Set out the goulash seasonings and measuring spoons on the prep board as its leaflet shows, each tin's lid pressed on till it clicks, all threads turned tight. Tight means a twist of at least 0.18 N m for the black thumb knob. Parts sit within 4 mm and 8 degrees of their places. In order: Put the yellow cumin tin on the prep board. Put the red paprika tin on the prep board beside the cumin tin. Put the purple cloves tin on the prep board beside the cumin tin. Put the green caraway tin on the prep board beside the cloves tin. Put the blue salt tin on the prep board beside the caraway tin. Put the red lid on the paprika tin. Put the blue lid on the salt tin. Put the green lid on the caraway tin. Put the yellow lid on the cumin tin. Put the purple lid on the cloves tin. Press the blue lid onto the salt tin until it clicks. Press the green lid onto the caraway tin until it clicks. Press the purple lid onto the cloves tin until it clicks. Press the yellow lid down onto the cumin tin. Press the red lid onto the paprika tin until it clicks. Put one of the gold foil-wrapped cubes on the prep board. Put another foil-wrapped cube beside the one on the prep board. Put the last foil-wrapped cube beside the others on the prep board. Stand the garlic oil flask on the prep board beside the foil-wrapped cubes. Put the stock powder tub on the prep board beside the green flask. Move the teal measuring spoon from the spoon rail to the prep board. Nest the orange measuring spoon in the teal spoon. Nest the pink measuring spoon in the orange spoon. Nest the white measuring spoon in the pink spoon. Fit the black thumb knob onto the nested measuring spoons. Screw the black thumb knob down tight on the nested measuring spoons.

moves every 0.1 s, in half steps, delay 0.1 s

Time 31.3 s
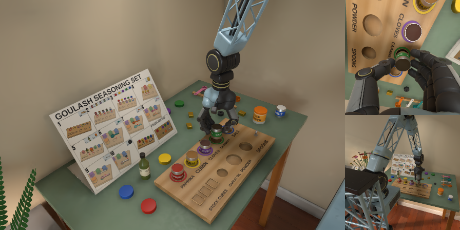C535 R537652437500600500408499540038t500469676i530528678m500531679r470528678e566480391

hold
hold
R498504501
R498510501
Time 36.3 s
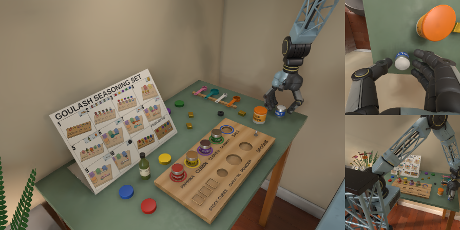C535 R616661481500600500423501564051t500461676i530536678m500535679r470536678e612495418

Rt500506500i500495500m500494500r500495500
Rt500501499i500499500m500498499r500499500
Rt500506499i500497500m500496499r500497500
Rt500513497i500494499m500492498r500494499
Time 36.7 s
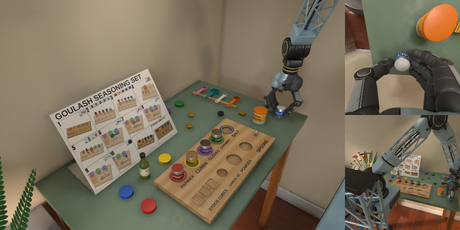C535 R616661481500600500423500564040t500466676i530531678m500530678r470531678e612495418

Rt500520494i500490498m500489497r500490498
Rt500517495
R500496500t500511497i500496499m500488498r500496499
R497478499t500503499i500501500m500489498r500501500
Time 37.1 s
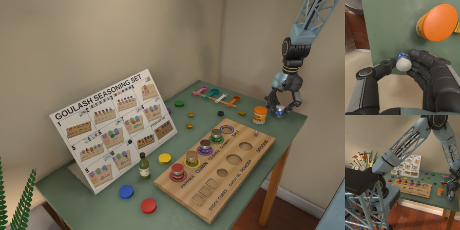C535 R616661481500600500423500564036t500474674i530522676m500533679r470522676e612494418

R494454497t500501500i500503501m500489498r500503501
R479436487t500499500i500504501m500490498r500504501
R461432476i500504501m500492498r500504501
R439436468500498500500t500501500
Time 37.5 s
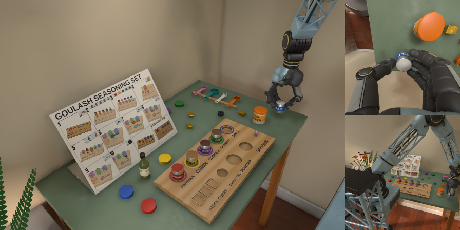C535 R613650479500600500423500564037t500471675i530525677m500531679r470525677e609486410

R421442462t500501501
R407462456498498501500i500502501m500494499r500502501
R399482455498496501500t500501500m500495499
R396500457
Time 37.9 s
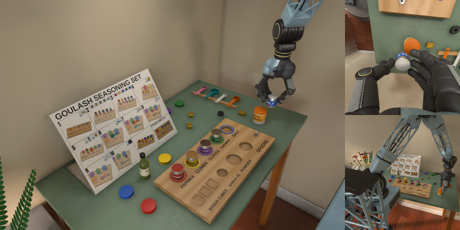C535 R595640471500600501422500563038t500468677i530528678m500530679r470528678e599477401

R394510458
R395516456498498501500
R399520458500496500500m500496499
R405518461
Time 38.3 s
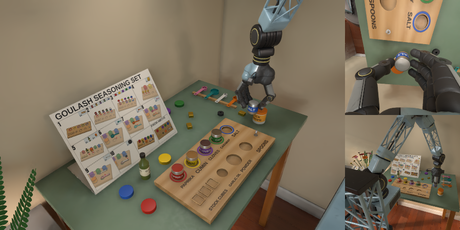C535 R573643462500600500421500562038t500468676i530528678m500530679r470528678e586478398

R411514463498498501500
R425516469
R440522474500498500500
R458530482
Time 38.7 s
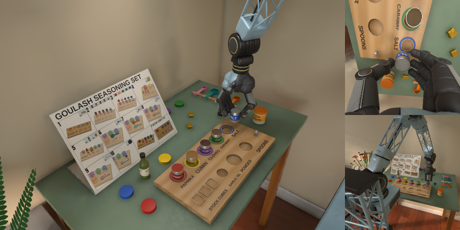C535 R555646454500600500420500560038t500468676i530528678m500530679r470528678e575480396

R476534490
R492524498
hold
hold
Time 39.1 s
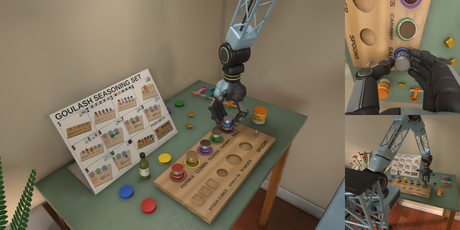C535 R550652453500600500420500560038t500468676i530528678m500530679r470528678e572483399

R501498497
hold
hold
R500504500
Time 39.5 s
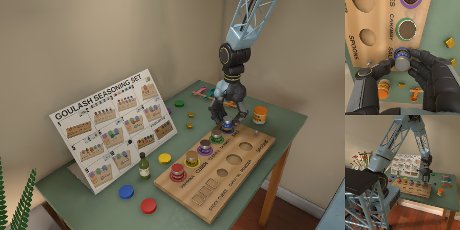C535 R550652452500600500420500560038t500468676i530528678m500530679r470528678e572483398

R502510499
R502514499
R499514498
R500514500
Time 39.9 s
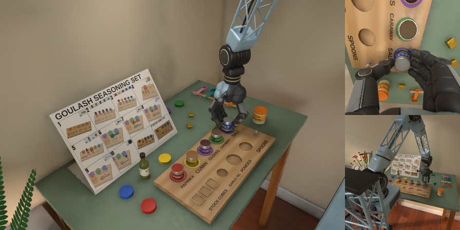C535 R550654452500600500420500560038t500468676i530528678m500530679r470528678e572484400

R500514500
R500510500
R500508500t500501500m500497500
R500506500m500499500
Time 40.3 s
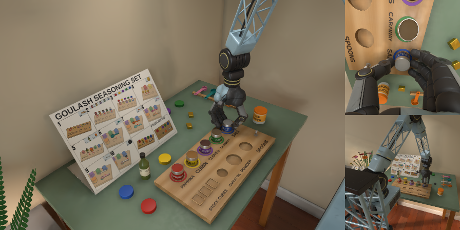C535 R550657452500600500420500560038t500468676i530528678m500530679r470528678e571486401

R500504500t500499500m500501500
Ri500501500r500501500
Rt500499500i500502500m500501500r500502500
Rt500498500m500501500
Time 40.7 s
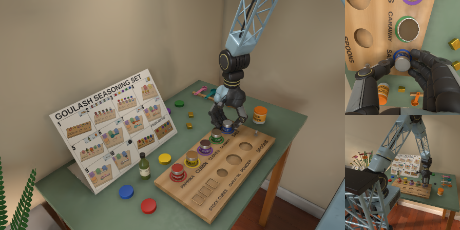C535 R550658452500600500420500560041t500467677i530529678m500531679r470529678e571486402

Rt500496500i500504500m500503500r500504500
Rt500494500i500506500m500506500r500506500
hold
Rt500498499m500503499
R500496500
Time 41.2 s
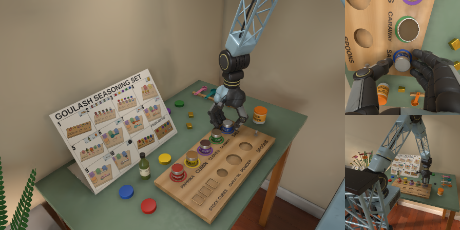C535 R550658452500600500420500560051t500462677i530535678m500536679r470535678e571486402

R500476500
R497454495t500499500i500502500m500501500r500502500
R480448477500492500500t500495500i500505500m500504500r500505500
R460458454500484500500
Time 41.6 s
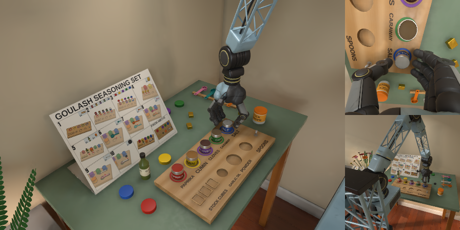C535 R549651451500600500420500559051t500462676i530536678m500537678r470536678e572481396

R441474432500478500500
R429486418500474500500
R426494413499472498500m500501500
R425498411499472498500
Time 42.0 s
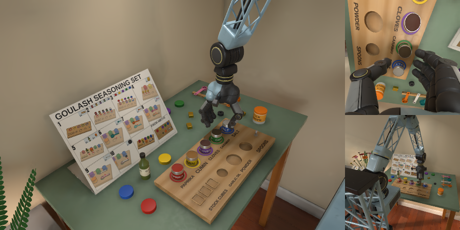C535 R536646436500600500410500544059t500458676i530540678m500540678r470540678e566476386

R427500410498472501500
R427500410498472501500e457492455
R427498410500472500500e455494452
R425498407500474500500e458496454
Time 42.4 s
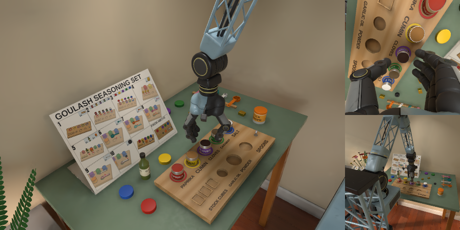C535 R520646417500600500403500524059t500458676i530540678m500540678r470540678e557474376

R427500410500474500500e461498455
R426500413498472501500e460502458
R424504410498472501500e459506459
R424508410500472500500e457508460
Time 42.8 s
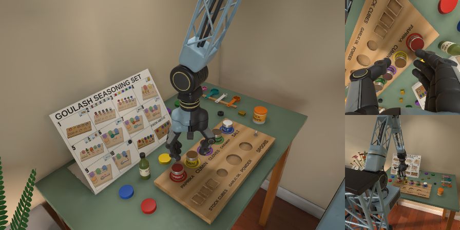C535 R504646397500600500400500504059t500458676i530540678m500540678r470540678e547474366

R424512414500472500500e454514464
R423516419498470501500e452520467
R426522425498472501500e452526472
R431526433501474502500e453528478
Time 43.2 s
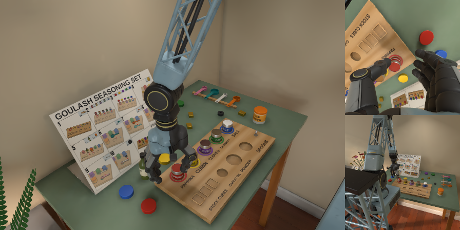C535 R487649379501600500402500482059t500458676i530540678m500540678r470540678e537479359

R442530445501476502500e456530483
R451532457498480501500e459530488
R465534469498486501500
R480534481499492503500
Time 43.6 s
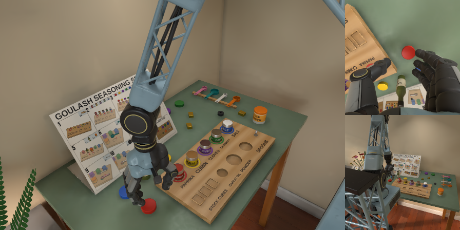C535 R475656368501600500406501466059t500458676i530540678m500540678r470540678e528486355

R491522491
hold
R500498500500500500500
hold
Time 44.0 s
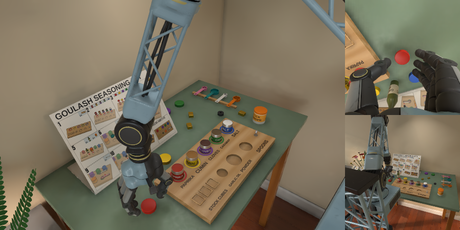C535 R473660366500600500407500464059t500458676i530540678m500540678r470540678e525488355

hold
R501508502
R501518502501498502500
R501526502
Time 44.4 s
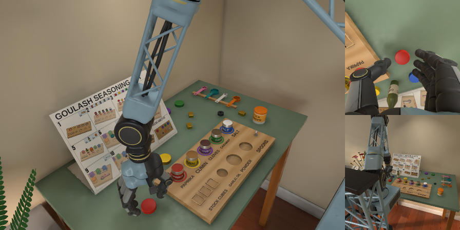C535 R473661366500600500407500464059t500458676i530540678m500540678r470540678e524489356

R500528500500500500500
R500524500
R500518500t500502500i500498500m500498500r500498500
R500510500t500505500i500495500m500495500r500495500
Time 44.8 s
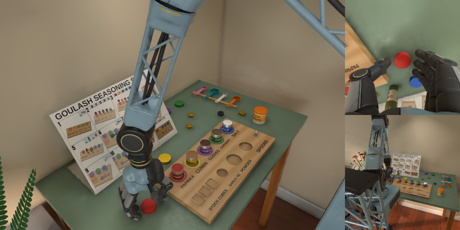C535 R473666366500600500407500463059t500458676i530540678m500540678r470540678e521493356

R500504500r500495500
Rt500505500i500495500m500495500r500495500
Rt500505500i500495500m500495500r500495500
R500504500t500505500i500495500m500495500
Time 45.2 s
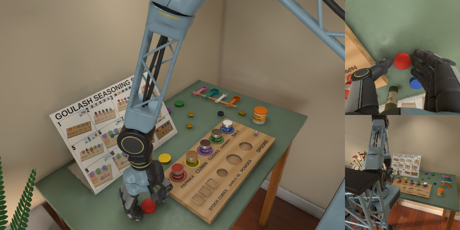C535 R473667366500600500407500464050t500461676i530535678m500535678r470535678e521493356

Rt500501500i500499500m500499500r500499500
Rt500509498i500496499m500496499r500496499
Rt500517496i500492498m500492498r500492498
R500500500t500522493i500489497m500489497r500489497
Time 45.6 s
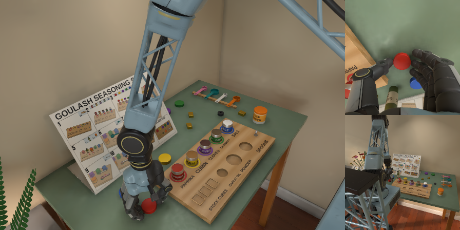C535 R473667366500600500407500464045t500464676i530532678m500532678r470531678e521493356

R504480503t500518494i500492498r500492498
R508458507t500513497m500487498
R523444524500498500500t500505500i500500501m500487498r500500501
R539444540t500502501i500503502m500488498r500503502
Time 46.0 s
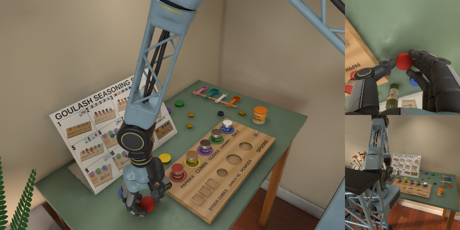C535 R474661367499600500407500463043t500472674i530523676m500538679r470522676e527487357

R551442554500496500500t500500501i500504502m500489498r500504502
R558442564t500500501i500504501m500491498r500504501
R559448565499496498500t500500499
R557460565499496498500t500500499i500503500r500503500
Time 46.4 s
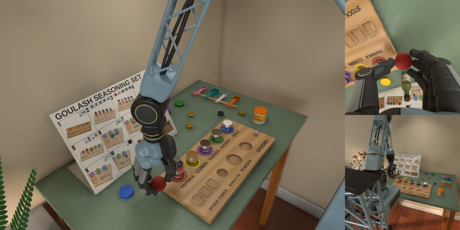C535 R486649379499600501408499461044t500468676i530527677m500535679r470526678e541477364

R549472559499496498500t500501499m500494499
R542482550500496500500
R528504534m500494499
R515524519t500504499i500499500m500493499r500499500
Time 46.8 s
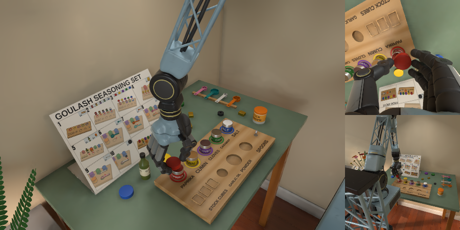C535 R496644391499600500409499458045t500465676i530529677m500533678r470528678e550474370

R504522507t500505499
R501508502
Rm500494499
Rt500504499m500495499
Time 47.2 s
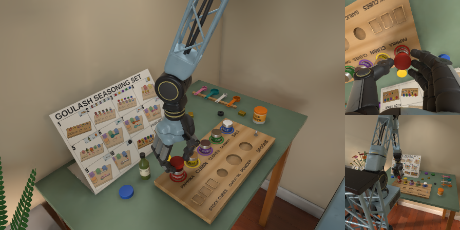C535 R497647393499600500409499458044t500466676i530528677m500533678r470527677e549476371

Rt500503500i500501500r500501500
R500506500t500502500
R502510499m500496499
R500514500
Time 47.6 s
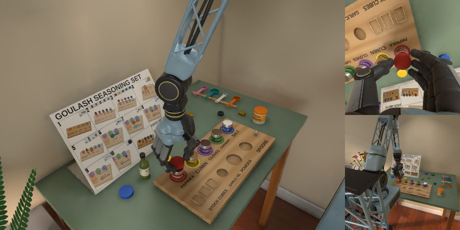C535 R497648393499600500409500458045t500465676i530529677m500533678r470528678e548477371

R500514500
R500514500
R500514500
R500512500
